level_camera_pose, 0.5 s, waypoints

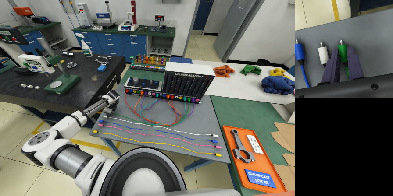R -312 662 443, -42 90 7, 17 1 98, 14. Base. Camera 678, 0 74 67, 100 0 0
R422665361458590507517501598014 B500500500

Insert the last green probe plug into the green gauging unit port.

R433646368463590522552501585000
